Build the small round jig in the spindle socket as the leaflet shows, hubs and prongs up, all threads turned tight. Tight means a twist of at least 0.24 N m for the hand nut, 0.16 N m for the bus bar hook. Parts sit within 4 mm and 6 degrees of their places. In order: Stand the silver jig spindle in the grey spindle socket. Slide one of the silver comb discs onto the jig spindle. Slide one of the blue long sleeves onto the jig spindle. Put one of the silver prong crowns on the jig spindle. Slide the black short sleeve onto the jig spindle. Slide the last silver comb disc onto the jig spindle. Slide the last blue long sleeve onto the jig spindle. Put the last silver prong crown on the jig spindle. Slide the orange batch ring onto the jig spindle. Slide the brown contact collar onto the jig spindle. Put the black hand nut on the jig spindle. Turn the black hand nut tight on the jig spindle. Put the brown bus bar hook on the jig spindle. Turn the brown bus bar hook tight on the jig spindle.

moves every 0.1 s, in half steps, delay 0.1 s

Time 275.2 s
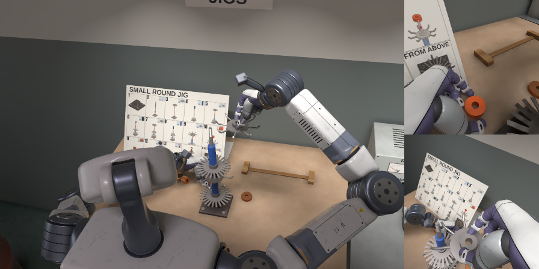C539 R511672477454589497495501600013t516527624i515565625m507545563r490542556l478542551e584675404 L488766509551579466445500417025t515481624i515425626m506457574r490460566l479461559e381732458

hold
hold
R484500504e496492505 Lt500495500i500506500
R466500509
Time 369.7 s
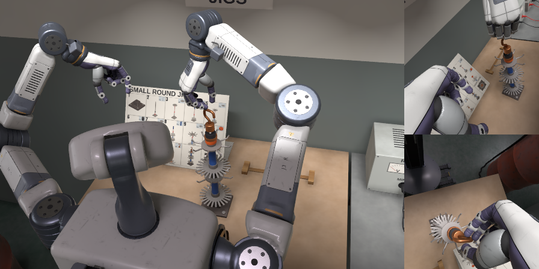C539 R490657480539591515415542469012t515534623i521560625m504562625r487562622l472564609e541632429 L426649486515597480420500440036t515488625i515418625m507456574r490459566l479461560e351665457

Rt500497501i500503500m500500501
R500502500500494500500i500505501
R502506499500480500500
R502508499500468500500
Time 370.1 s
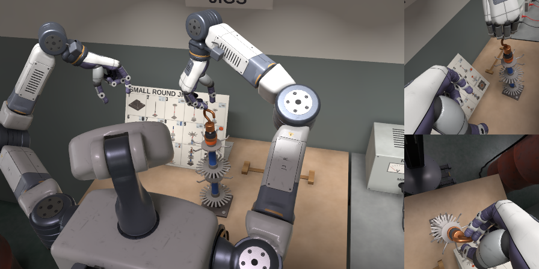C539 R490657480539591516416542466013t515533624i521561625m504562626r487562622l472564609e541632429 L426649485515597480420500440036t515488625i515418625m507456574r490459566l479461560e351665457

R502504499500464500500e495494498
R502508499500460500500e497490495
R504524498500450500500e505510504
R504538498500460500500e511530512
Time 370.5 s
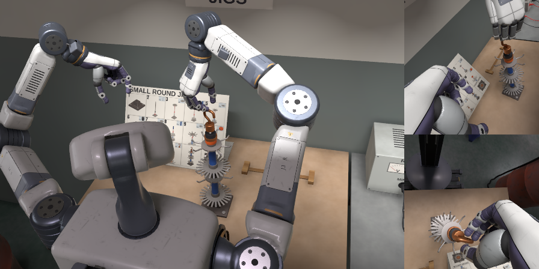C539 R490659481533591527429542444014t515533624i521561625m504562626r487562622l472564609e541633429 L426649485515597480420500440036t515488625i515418625m507456574r490459566l479461560e351665457

R503538501500502500500e515524508
R497528504500550500500e513508500
R493516504500588500500e511492492
R488506504500608500500e511484487
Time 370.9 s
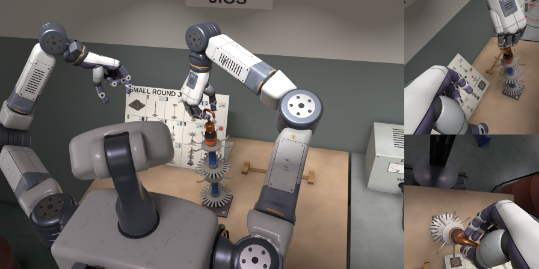C539 R490667481536591522423543453014t515533624i521561625m504562626r487562622l472564609e543635429 L426649486515597480420500440036t515488625i515418625m507456574r490459566l479461560e351665457

R489500506500614500500e511478483
R493500508500618500500t500501500e512474480
R497500511500618500500m500499499e511474478
R499500512501618502500t501502500e506468478
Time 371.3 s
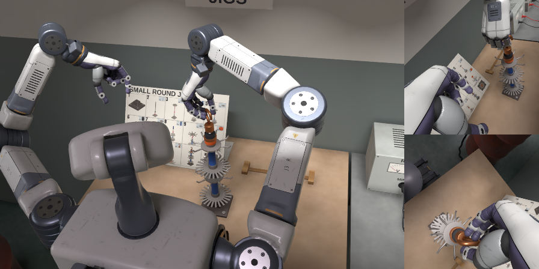C539 R489667481541590488413543525016t514531625i521561625m504562626r487562622l472564609e545630426 L426649486515597480420500440036t515488625i515418625m507456574r490459566l479461560e351665457

R499500512501618502500e503466476
R500500509502616499500t502503500e497462474
R503500510502616499500e492462477
R507500508500616500500t502503499e488462477
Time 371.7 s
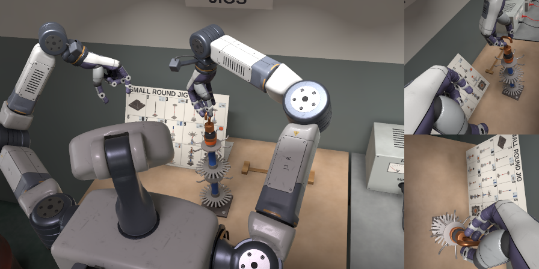C539 R488667482518591462462542582015t514531625i521561625m504562625r487562622l472564609e545623421 L426649485515597480420500440036t515488625i515418625m507456574r490459566l479461560e351665457

R508500507500616500500t502503499e481464478
R508500507500618500500t502503499e475464479
R509500504500618500500e472466481
R510500501500618500500e469468485
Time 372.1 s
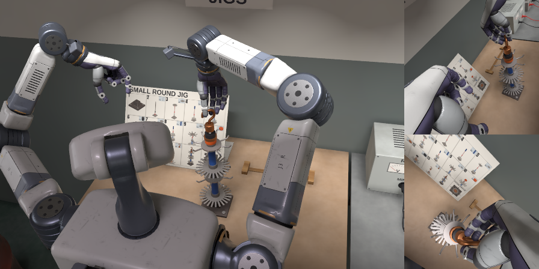C539 R489667483483590461536543583014t515532624i521561625m504562625r487562622l472564609e540615416 L426649485515597480420500440036t515488625i515418625m507456574r490459566l479461560e351665457

R511500499499616498500r501499499e467472486
R510500497499616498500e471480493
R509500495500616500500m499499500e484496504
R508500493500610500500t501503499r500499500e488502507
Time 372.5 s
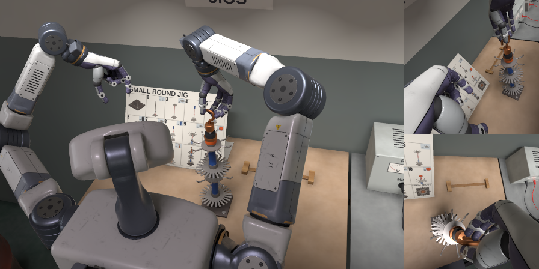C539 R490667484460591487586542528014t515532624i521561625m504562625r488562621l472564609e535611415 L426649485515597480420500440036t515488625i515418625m507456574r490459566l479461560e351665457

R506500494500586500500
R503494496499548498500m500499500
R500482500499498498500t501502500
R497470506500448500500m500498500
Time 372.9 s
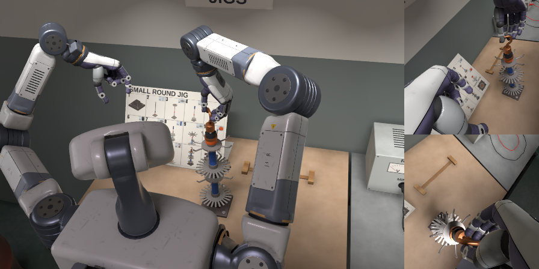C539 R491666484459591508589542483014t515533624i521561625m504562626r488562622l472564609e533611415 L426649486515597480420500440036t515488625i515418625m507456574r490459566l479461560e351665457

R495464507500408500500t500501500e516506500
R492468507500386500500t499499500e520510503
R489478506500378500500t499498500m500501499e526516506
R488490504500376500500e527524513
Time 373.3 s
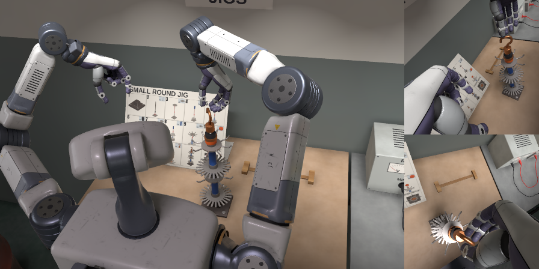C539 R490659484463591480580542543012t516534624i521561625m503560626r488561621l472564609e537613416 L426649485515597480420500440036t515488625i515418625m507456574r490459566l479461560e351665457

R488496502500376500500m501501500e528528514
R489500497498376501500r500501500e525532516
R490500494500376500500e521532518
R491500491501378502500e518534520
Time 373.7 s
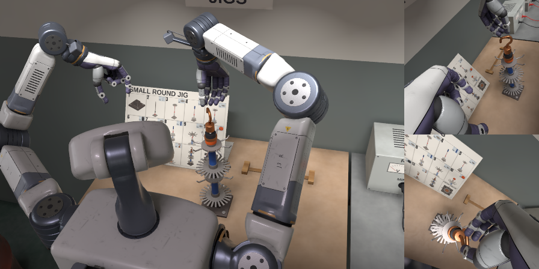C539 R488659483493590458516543589014t515532624i521561625m504561625r488562621l472564609e542620420 L426649486515597480420500440036t515488625i515418625m507456574r490459566l479461560e351665457

R493500490500376500500e512536523
R494502489500376500500e506536524
R496500488500376500500e499526519
R501500488498376501500e495522516
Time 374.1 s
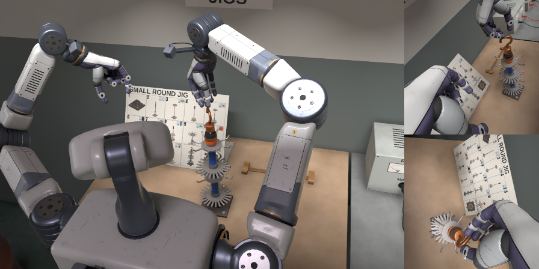C539 R488659482528591468440542568014t515532624i521561625m504561625r488562621l472564609e543626424 L426649485515597480420500440036t515488625i515418625m507456574r490459566l479461560e351665457

R502500487500376500500e493526520
R504500491500394500500e492524518
R504500495500442500500
R502500499
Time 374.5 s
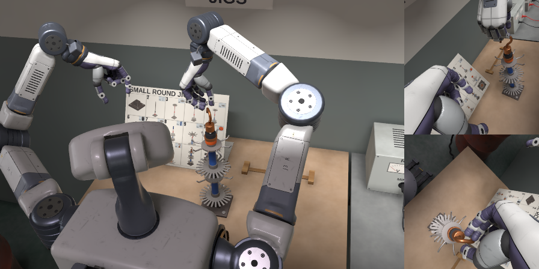C539 R489658481542591498410542505014t515532624i521561625m504561625r488562621l472564609e542631427 L426649485515597480420500440036t515488625i515418625m507456574r490459566l479461560e351665457

R500500500500498500500
hold
R500502500500498500500
R502516499500480500500
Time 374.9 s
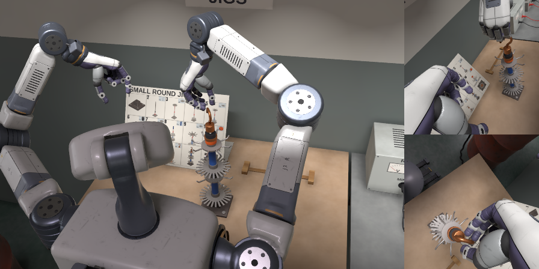C539 R489659481542591499409542502014t515532624i521561625m504561625r488562621l472564609e542631427 L426649485515597480420500440036t515488625i515418625m507456574r490459566l479461560e351665457

R504534498498462501500
R502540499498484501500
R499534503500530500500
R498522505499576498500e516488487
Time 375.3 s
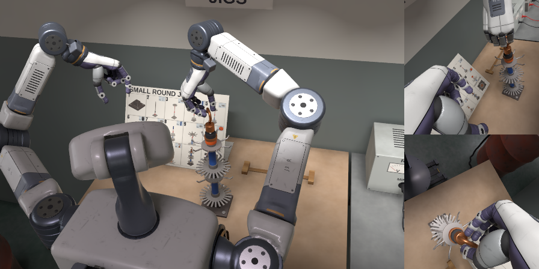C539 R489666481542591501409542497014t515532624i521561625m504561625r488562621l472564609e545635429 L426649486515597480420500440036t515488625i515418625m507456574r490459566l479461560e351665457

R497512506499604498500e512474480
R496504509500618500500r500499500e508468477
R499502512502622499500e506468477
R502500512502624499500e500464475
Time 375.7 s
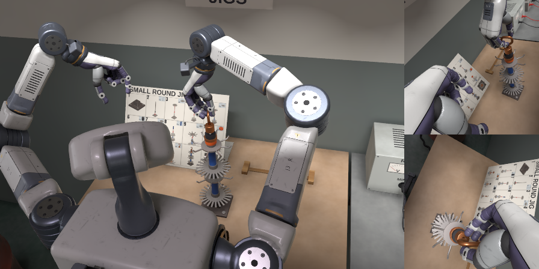C539 R489667481530590470436543564016t515530624i521561625m504561625r488563622l472564609e546629424 L426649485515597480420500440036t515488625i515418625m507456574r490459566l479461560e351665457

R504500512500624500500t500503500r500498500e496462475
R505500509500624500500e489462476
R507500508500624500500t501504500m499500500r500498500e484462479
R510500506502624499500r500497499e480462479
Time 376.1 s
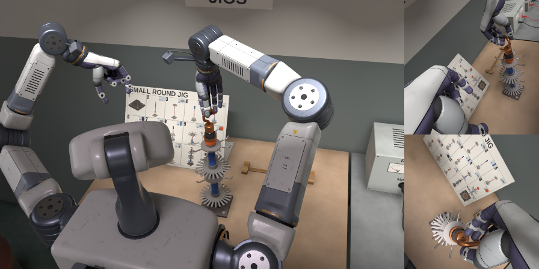C539 R488667483495590457510543590016t515530625i521561625m504561625r487563622l472564609e544621420 L426649485515597480420500440036t515488625i515418625m507456574r490459566l479461560e351665457

R511500503502624499500t501504499e476464481
R512502501500624500500t501504499e471468484
R511502499500624500500e466470487
R510500497499622498500e465474489
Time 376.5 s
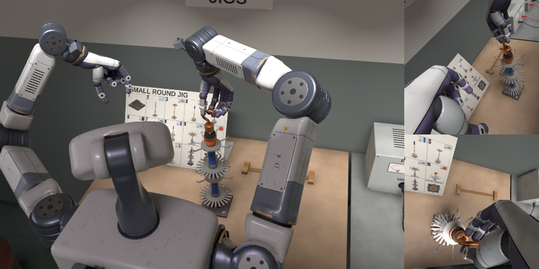C539 R490667484464590477576543548014t515532625i521561625m504561625r487562622l472564609e539614416 L426649485515597480420500440036t515488625i515418625m507456574r490459566l479461560e351665457

R509500495499622498500t500504499e465478494
R506500494499604498500e477490499
R504498495500576500500e492504507
R502490499500526500500m501500500
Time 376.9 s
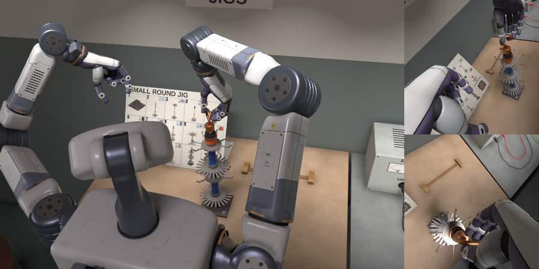C539 R491667484458591507589542484014t515533624i521561625m504562625r487562622l472564609e534611416 L426649485515597480420500440036t515488625i515418625m507456574r490459566l479461560e351665457

R500476504500474500500
R497464506500426500500t500502499
R494460506500394500500t500498500m500499499e520510503
R491472505500378500500r500501500e523514506
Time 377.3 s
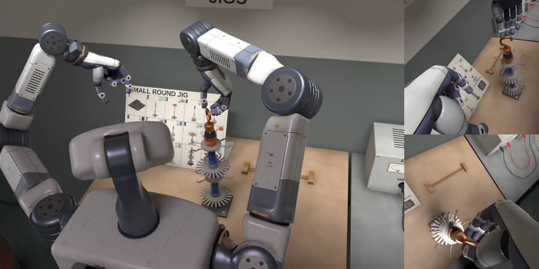C539 R490661484459591488587542524011t515535624i521561625m505562625r487560621l472564609e536613416 L426649485515597480420500440036t515488625i515418625m507456574r490459566l479461560e351665457

R488484504500378500500t500497501e523518508
R488494502498376501500e525526514
R488500499500378500500e525530516
R489502497501376502500e523532517
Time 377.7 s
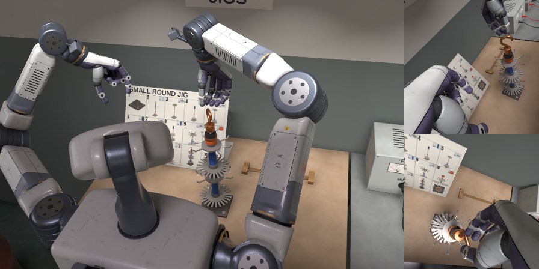C539 R489659483484590461536543583014t515532625i521561625m504561625r487561621l472564609e541618419 L426649486515597480420500440036t515488625i515418625m507456574r490459566l479461560e351665457

R490500494501376502500e517532518
R491500491500376500500e511534521
R493500490500376500500e508536523
R496500488500376500500e503528519
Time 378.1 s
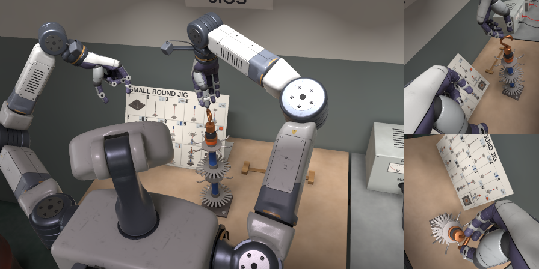C539 R488659482520590462458543580014t515532625i521561625m504561625r487561621l472564609e544625423 L426649485515597480420500440036t515488625i515418625m507456574r490459566l479461560e351665457

R500500487500376500500e498524517
R501500486498378501500e494526519
R503500489498380501500e491528521
R504502495501418502500e494518515
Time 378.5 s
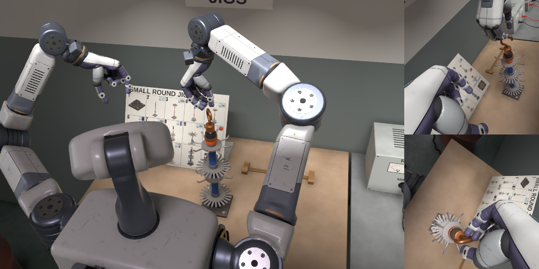C539 R489659480542591492411542517014t515532625i521561625m504561625r487561621l472564609e543630427 L426649485515597480420500440036t515488625i515418625m507456574r490459566l479461560e351665457

R502502499500464500500
hold
hold
R503518496500474500500
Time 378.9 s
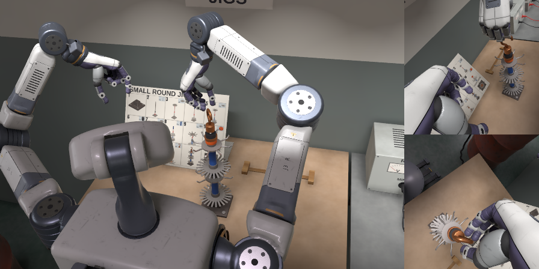C539 R489659481542591499409542503014t515532625i521561625m504561625r487561621l472564609e542631428 L426649485515597480420500440036t515488625i515418625m507456574r490459566l479461560e351665457

R504538495500454500500
R502542499500484500500
R499532503500532500500
R497518506500572500500e513486486
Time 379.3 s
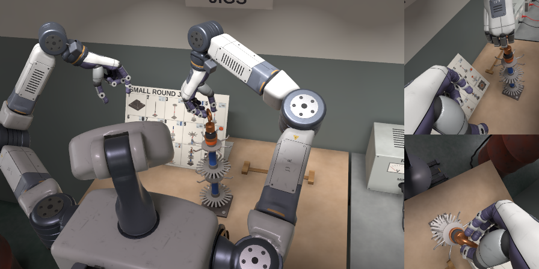C539 R490666480543590502410543495014t515532625i521561625m504561625r487561621l472564609e545636429 L426649486515597480420500440036t515488625i515418625m507456574r490459566l479461560e351665457

R495508507500598500500
R496500509500608500500
R499500510500610500500e507472480
R501502511500610500500t501502499e504466478
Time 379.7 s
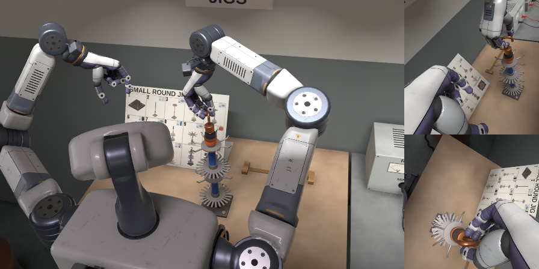C539 R489667481533590472431543558016t515531625i521561625m504562625r487562621l472564609e546631425 L426649485515597480420500440036t515488625i515418625m507456574r490459566l479461560e351665457

R503500510502610499500m499500501e499466478
R505500509502610499500t501503499e495466478
R507500508500612500500r500500501e491466480
R507500508500612500500e485466481
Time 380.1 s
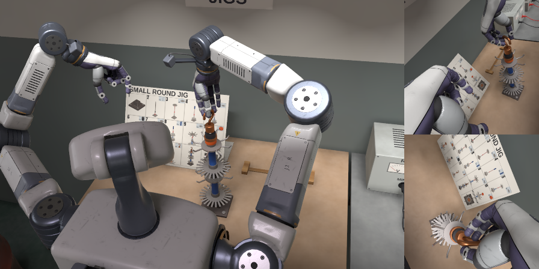C539 R489667482503590457494543590015t515531624i521561625m504562625r487562622l472564609e546623421 L426649485515597480420500440036t515488625i515418625m507456574r490459566l479461560e351665457

R507500505500610500500r501500500e482468483
R509502504500610500500t501503499e478468485
R510502501500610500500t501504500e476470486
R511500499499612498500r500499500e473472487
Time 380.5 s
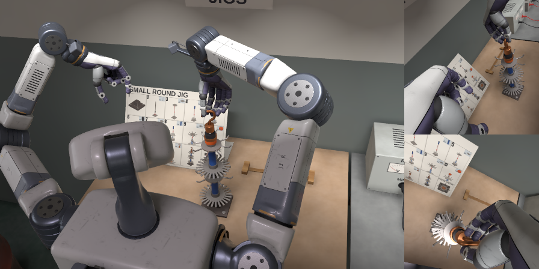C539 R489667484471590468560543567015t515531624i521561625m504561625r488563622l472564609e541617417 L426649485515597480420500440036t515488625i515418625m507456574r490459566l479461560e351665457

R510500497499612498500e470476491
R509500495500610500500e470478491
R508502493500606500500t501503499m501500500e471482493
R506500494500588500500
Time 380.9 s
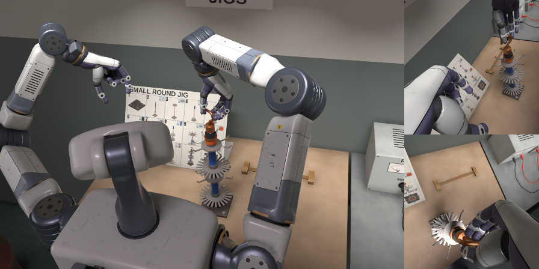C539 R491667484457590498590543504014t515533625i521561625m504562626r487562622l472564609e535612415 L426649485515597480420500440036t515488625i515418625m507456574r490459566l479461560e351665457

R503498496499560498500
R500488500500510500500r500498499
R498474505500460500500
R497464506500418500500m499499499e513504500
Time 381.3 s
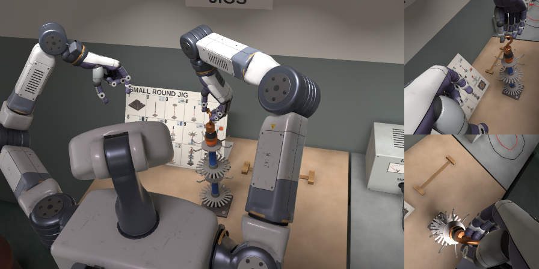C539 R491665484458591503590542493012t516534624i521561625m505562626r487561621l472564609e534611415 L426649486515597480420500440036t515488625i515418625m507456574r490459566l479461560e351665457

R492464507500390500500t500499500r501500500e517508502
R489474506500380500500t499498501r500501500e523514506
R489486506500376500500e526522511
R490496503500376500500e527526513
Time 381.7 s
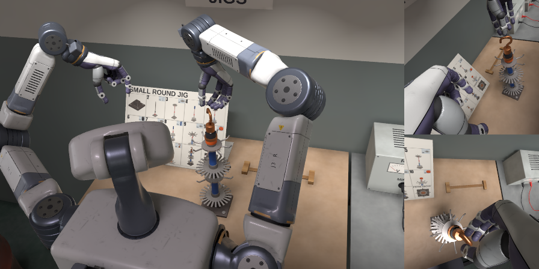C539 R489659484469591471566542562013t515533625i521561625m504561625r488561621l472564609e538614417 L426649485515597480420500440036t515488625i515418625m507456574r490459566l479461560e351665457

R490500499500376500500e526532515
R488500495501376502500e524534519
R489500492501376502500e519534519
R491500491500376500500e512534523
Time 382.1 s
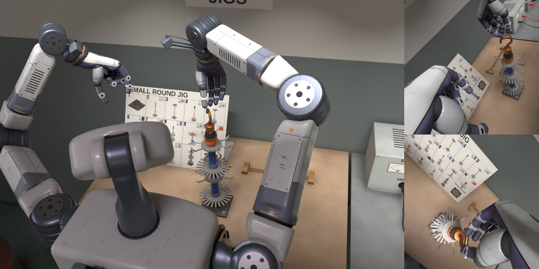C539 R488659483504591458492542590013t515533625i521561625m504561625r488562621l472564609e543621420 L426649485515597480420500440036t515488625i515418625m507456574r490459566l479461560e351665457

R494500489500378500500e508536523
R496500488500378500500e503534523
R501500488500376500500e499534523
R502500487500376500500e494530523
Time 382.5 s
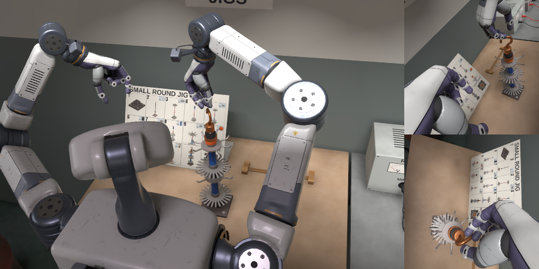C539 R489659481535591477425542550013t515533625i521561625m504561625r488562621l472564609e544628425 L426649486515597480420500440036t515488625i515418625m507456574r490459566l479461560e351665457

R503502489498384501500e489528522
R502500495498426501500e490518515
R502500499
R502500499500496500500
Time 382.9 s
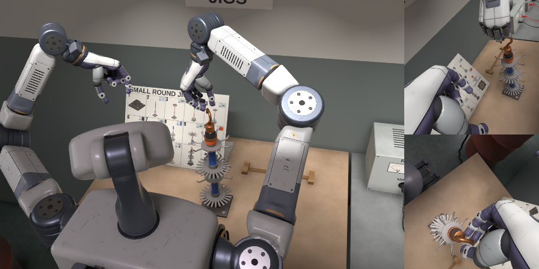C539 R489659481542591498409542503013t515533625i521561625m504561625r488562621l472564609e542632428 L426649486515597480420500440036t515488625i515418625m507456574r490459566l479461560e351665457

hold
hold
R502520499500474500500
R502538499502456499500
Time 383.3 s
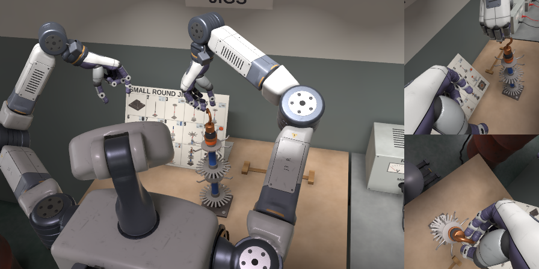C539 R490660480542591501409542497013t515533625i521561625m504561625r488562621l472564609e543633429 L426649485515597480420500440036t515488625i515418625m507456574r490459566l479461560e351665457

R501542502502484499500
R499532503500532500500e513502495
R497520504500574500500e514486488
R495508507500598500500e511478483
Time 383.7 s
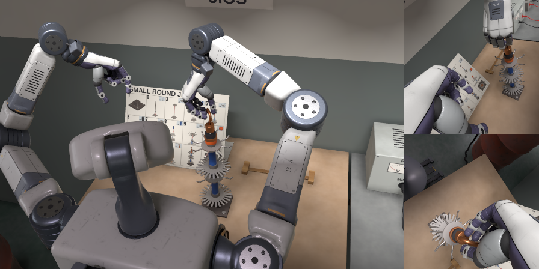C539 R489667481542590495410543511014t515532625i521561625m504561625r487562621l472564609e546635428 L426649486515597480420500440036t515488625i515418625m507456574r490459566l479461560e351665457

R496502509500608500500t500500499e508476482
R499502512500610500500e506472481
R501502511501610502500t501502499r500499500e505470479
R503500510501610502500t501503499e500468479
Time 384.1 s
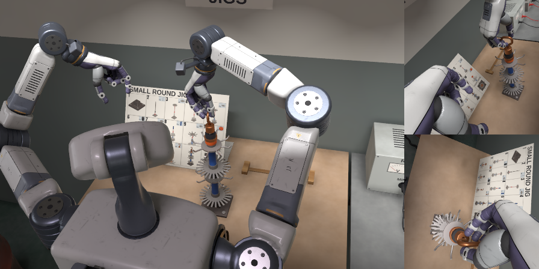C539 R489668482526591466444542571016t514530625i521561625m504561625r487563621l472564609e547629424 L426649486515597480420500440036t515488625i515418625m507456574r490459566l479461560e351665457

R505500509500610500500e494466481
R507500508500610500500t501504499e490466481
R506500506500610500500t501503499l500496500e486466483
R507500505500610500500t501506499i500498500l501495500e483468484
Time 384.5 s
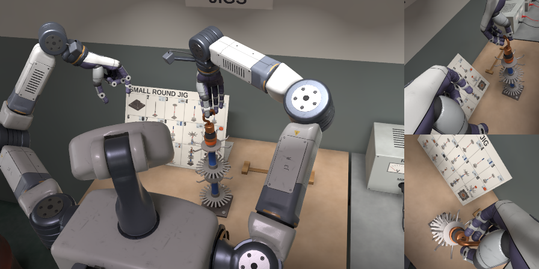C539 R489668483494591458512542590015t515531624i521561625m504561625r487563622l472563609e545622420 L426649485515597480420500440036t515488625i515418625m507456574r490459566l479461560e351665457

R509500504500610500500t501510498i500496499m500498500e478468485
R510500501500610500500t501511497e475472486
R509500500500610500500t501508498i500497499l500498500e474474489
R510500497499610498500t500504499i500499500e473476492
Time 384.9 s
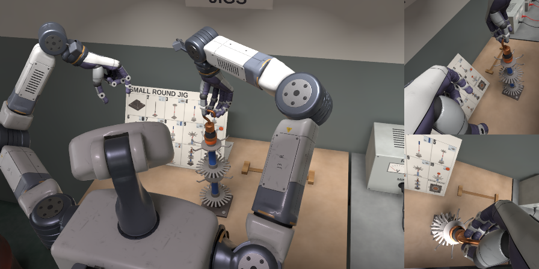C539 R489668484466591475573542554007t516537623i521558624m504561625r487563622l473559609e540616417 L426649485515597480420500440036t515488625i515418625m507456574r490459566l479461560e351665457

R510500497500610500500t500501500i500501500e471478493
R509500495500608500500t500499501i500502501e471482493
R506500494500588500500e475486495
R504498495500560500500t500499500
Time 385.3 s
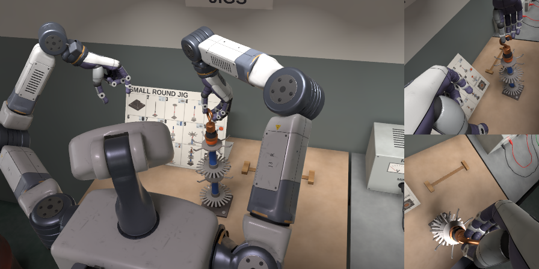C539 R491668484458591505590542491010t515535624i521559625m504560625r487563622l473558609e535612416 L426649485515597480420500440036t515488625i515418625m507456574r490459566l479461560e351665457

R500488500500510500500i500501500
R497474504500460500500
R494462506500418500500t500499500i500501500m501500500l500504500
R494462506500390500500t500499500m500501500l500503500e520510503
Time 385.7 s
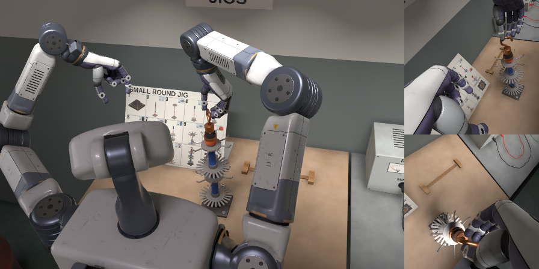C539 R490663484458591496590542509010t515534624i521560625m504560625r487562621l473558609e536612416 L426649486515597480420500440036t515488625i515418625m507456574r490459566l479461560e351665457

R491476505499380498500t500498500i500501500l500506500e519514506
R488486504499378498500m500501500e521520509
R488494502500376500500e525526514
R488498499500376500500e526530515
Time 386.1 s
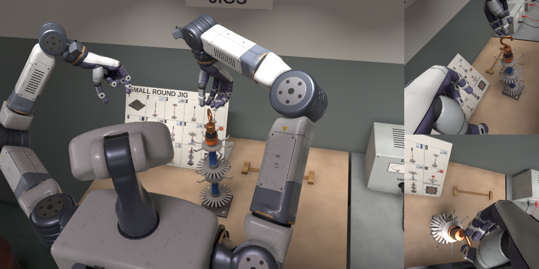C539 R489659484477591465551542575013t515533624i521561625m504561625r487562621l472564610e540616418 L426649486515597480420500440036t515488625i515418625m507456574r490459566l479461560e351665457

R488502495500376500500e523532517
R492500493500376500500e518534520
R491500491500376500500e514536522
R494500489500376500500e508536523
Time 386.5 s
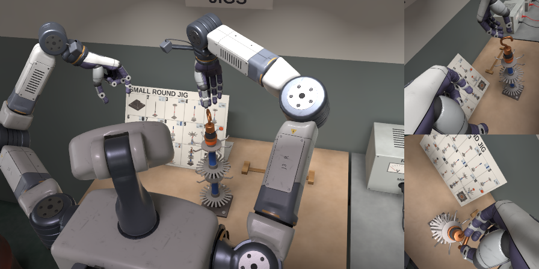C539 R488659482513591460473542587014t515532624i521561625m504561625r487562621l472564610e544623422 L426649485515597480420500440036t515488625i515418625m507456574r490459566l479461560e351665457

R496502488500376500500e502534521
R501502488498376501500e496532522
R502500487498376501500e491530525
R503500489500386500500e491526521
